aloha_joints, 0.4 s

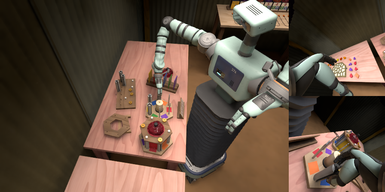R joints 70 89 -113 120 125 -11 -56, 324 -291 991, 1 3 -100, 47 88 3, 40, tips 12 13 104, 21 66 105, 6 66 105. L joints 119 86 -68 86 141 -122 71, 422 342 1529, 0 0 -100, -100 0 0, 81, tips 13 10 103, 18 -89 104, 3 -90 105. Torso joints 411. Base. Camera 791 481 1987, -27 -60 -76, -90 44 -3
[2.081, 1.498, -1.190, 1.503, 2.455, -2.129, 1.247, 1.00, 0.013, 0.010, 0.103, 0.018, -0.089, 0.104, 0.003, -0.090, 0.105, 1.215, 1.550, -1.965, 2.088, 2.185, -0.189, -0.978, 0.50, 0.012, 0.013, 0.104, 0.021, 0.066, 0.105, 0.006, 0.066, 0.105, 0.411, 0.000, 0.000, 0.000]

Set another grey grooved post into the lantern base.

[2.081, 1.499, -1.190, 1.503, 2.456, -2.129, 1.247, 1.00, 0.013, 0.010, 0.103, 0.018, -0.089, 0.104, 0.003, -0.090, 0.105, 1.380, 1.642, -2.040, 2.171, 2.106, -0.255, -0.799, 0.51, 0.013, 0.013, 0.104, 0.020, 0.065, 0.105, 0.006, 0.066, 0.105, 0.411, 0.000, 0.000, 0.000]
